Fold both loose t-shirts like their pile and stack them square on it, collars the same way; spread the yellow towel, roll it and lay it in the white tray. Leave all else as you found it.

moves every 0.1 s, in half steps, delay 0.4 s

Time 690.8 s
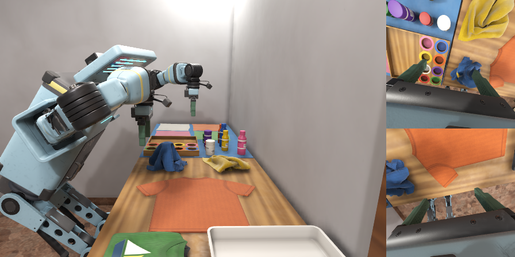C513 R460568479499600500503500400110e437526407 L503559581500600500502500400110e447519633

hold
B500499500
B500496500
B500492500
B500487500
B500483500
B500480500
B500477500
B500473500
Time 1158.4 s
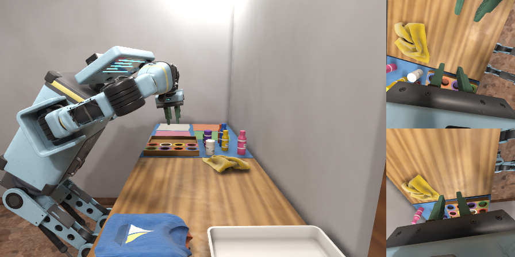C513 R482562526514597520401514501028e452524443 L481560554514597481401514495030e450524637

R516508513487472494500 L496502552
R517510511487472494500 L497504548
R516510513489472494500 L496504550
R518512513489474494503 L494502550e473506542
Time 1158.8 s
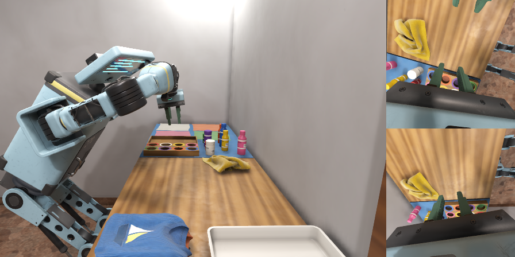C513 R484562527514598517402516489031e453524445 L481560560515597481401514495033e449525640

R516514515489474494500 L494502550498500500503e472506540
R516514515489474494500 L496502550e472508538
R518516515489474494500 L496502550500500500504
R520516517489474494500 L496502550
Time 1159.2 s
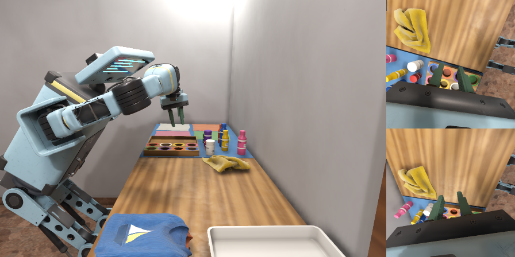C513 R488564530515598511407518468031e455524451 L480561571514597481401514495033e444528649

R518520517487472494500 L496504550500500502505
R520520517487472494503 L496502550
R519520519489474494500 L494502550
R519520519489474494500 L495502548
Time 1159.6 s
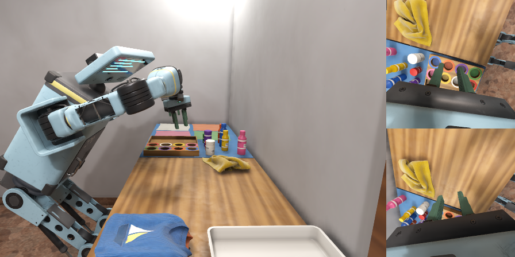C513 R491568533518598506416519448034e457525457 L479561582515597480401514495037e438530658

R517520519489474494500 L497504548500500500503
R519522519489474494500 L496504550
R519524521489472492500 L496502550
R519524521489472492500 L494502550e466506525
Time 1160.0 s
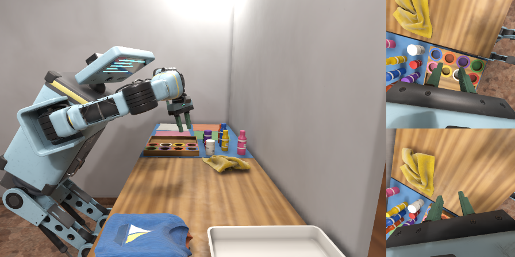C513 R495572537522598501430516431037e459526463 L478562593514597480401513495038e432533665

R521524521489474494503 L495502546
R521524521489474494500 L497500530
R519526521489474494500
R521524521489474494500
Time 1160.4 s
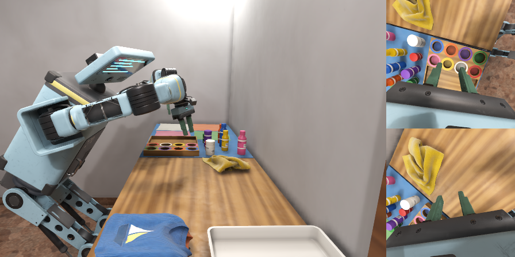C513 R499577542527596498446513417037e461528469 L478563603514597480401514495041e426536671

R521526523489472494500
R521526523489472494500
R521526521489474494500
R521528523493476493500
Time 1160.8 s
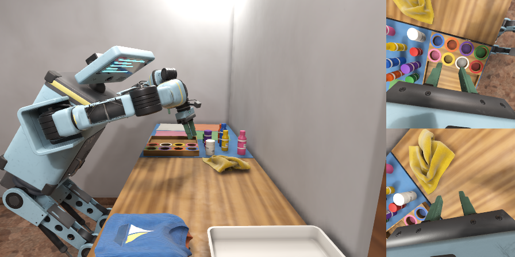C513 R504583546531595495465507407040e462530475 L477563608514597480401514495041e421537674

R522530526499476494500
R522532528501476494500
R524534528501478494500
R524538530501478494500
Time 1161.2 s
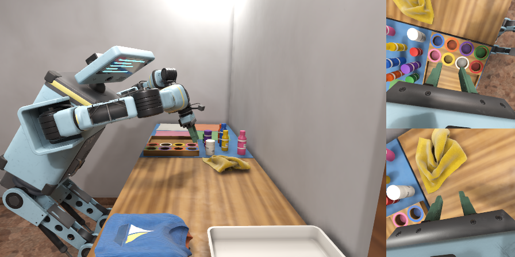C513 R508588551537593494484500401040e463533481 L477563608514597480401514495041e421537674

R521540532501476494500
R523540532501476494500
R525542532501478494500
R525544532501478494500
